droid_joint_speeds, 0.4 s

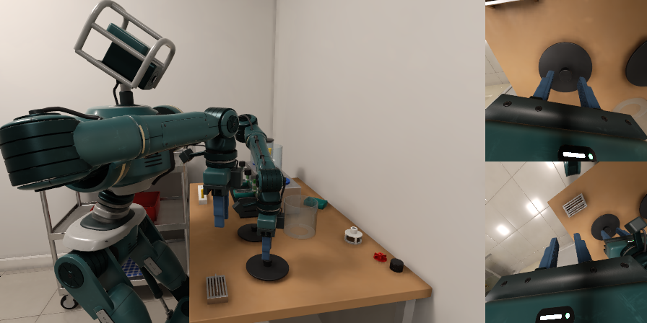R joints 115 59 -102 122 -75 91 -118, 369 -228 230, 0 0 -100, 0 100 0, 30. L joints 94 -4 -113 72 102 -70 71, 460 -71 62, -1 0 -100, 2 100 0, 46. Torso joints 362. Base. Camera 506 -778 504, -16 96 -25, 99 16 0

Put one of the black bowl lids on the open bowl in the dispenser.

[0.00, 0.00, 0.00, 0.00, 0.00, 0.00, 0.00, 0.73, -0.08, -0.03, -0.02, -0.08, -0.04, 0.03, -0.03, 0.58, 0.000, 0.000, 0.000, 0.000]
